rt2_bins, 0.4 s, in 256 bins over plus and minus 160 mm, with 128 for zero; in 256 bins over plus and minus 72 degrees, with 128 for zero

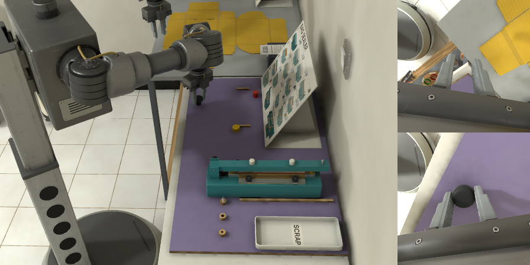R 514 26 848, -1 7 -100, 97 23 0, 34. L 510 341 985, 0 0 -100, 99 11 0, 28. Base. Camera -142 -1332 1973, 33 69 -65, 88 -47 -6

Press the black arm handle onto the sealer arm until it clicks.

0 141 67 153 128 128 96 199 128 128 128 128 128 128 189 128 128 128
